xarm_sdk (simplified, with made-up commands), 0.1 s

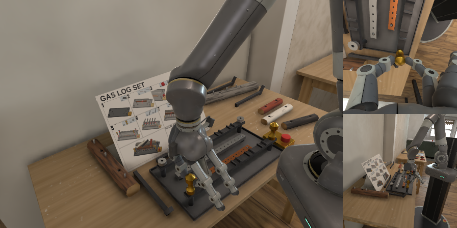R 379 -118 132, -1 0 -100, -66 75 1, 25, tips 0 -25 177, 30 124 157, 0 23 178, -30 124 157. Base. Camera 425 351 644, -1 -84 -54, -100 5 -6
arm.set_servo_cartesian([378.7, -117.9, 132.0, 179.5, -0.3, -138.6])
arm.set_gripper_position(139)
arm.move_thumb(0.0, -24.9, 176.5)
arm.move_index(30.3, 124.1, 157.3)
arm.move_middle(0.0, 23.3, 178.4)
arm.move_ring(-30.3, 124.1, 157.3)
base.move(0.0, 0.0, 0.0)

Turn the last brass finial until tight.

arm.set_servo_cartesian([378.6, -117.9, 131.9, 179.5, -0.3, -148.6])
arm.set_gripper_position(46)
arm.move_thumb(0.0, -9.0, 169.8)
arm.move_index(30.3, 116.3, 163.5)
arm.move_middle(0.0, -0.3, 168.4)
arm.move_ring(-30.3, 116.3, 163.6)
